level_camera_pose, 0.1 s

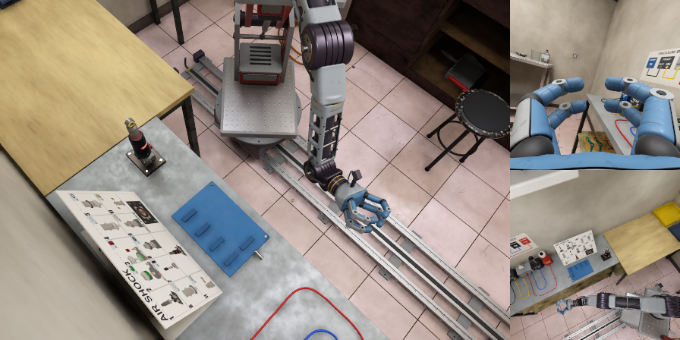R 384 935 292, 51 -31 -80, -85 -31 -43, 26, tips 18 -21 130, 18 21 131, -18 21 131, -18 -21 130. Base. Camera 1907, 5 90 43, 100 -6 0
R596734323551469420415469457026t500500500i500500500m500500500r500500500 B500500500

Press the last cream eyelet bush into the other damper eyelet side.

R604742331569479431429466439026t500501500m500499500
